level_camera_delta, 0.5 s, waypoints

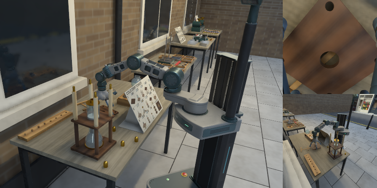R -247 789 1545, 1 100 0, -64 0 -77, 160, tips 0 -102 152, 102 0 153, 0 102 152, -102 0 153. Base. Camera 835, 2 39 92, 100 -6 0

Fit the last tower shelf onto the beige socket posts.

R500521501500500500500t500503502i496500502m500498502r503500502 B500500500
